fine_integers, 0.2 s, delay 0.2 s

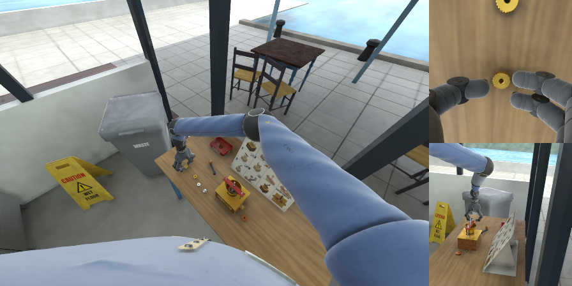R 606 373 27, -1 1 -100, -87 49 1, 27, tips 0 -25 159, 15 24 160, -15 24 160. Camera 131 23 946, 61 18 -77, 29 -96 0
60571,37326,2689,15886,-27066,-158,2654,0,-2533,15879,1517,2361,15965,-1517,2382,15969

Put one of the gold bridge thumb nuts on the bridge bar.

60540,37298,327,15889,-27104,-177,2674,0,-2544,15816,1517,2378,15963,-1517,2399,15967
